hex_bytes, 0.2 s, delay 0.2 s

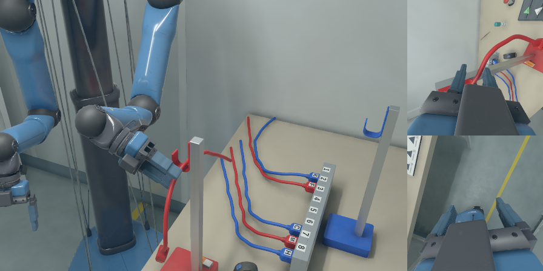R -495 860 832, 6 94 -34, -99 0 -16, 94. L -68 647 787, 82 49 -29, -39 85 35, 40. Base. Camera 1051, 1 56 83, 100 -1 0

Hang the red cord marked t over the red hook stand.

80080080080080080000080A7FF768800800800929800800800
